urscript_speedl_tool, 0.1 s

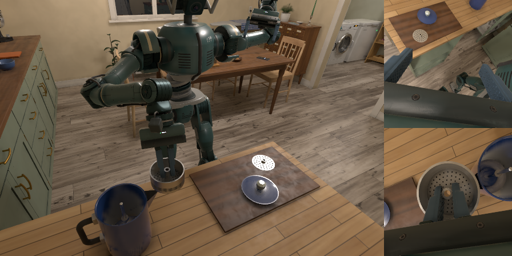R -53 412 397, 14 88 -45, -96 1 -27, 15. L 293 191 980, -27 67 -69, -95 -9 29, 110. Base. Camera 637, 2 57 82, 100 -3 0

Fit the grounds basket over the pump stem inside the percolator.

speedl(in_tool([0.036, 0.225, 0.022, -0.30, -0.01, 0.40]), a=5) # right
rq_move(255) # right
speedl(in_tool([0.000, 0.000, 0.000, 0.00, 0.00, 0.00]), a=5) # left
rq_move(0) # left
set_base([0.000, 0.000, 0.00])
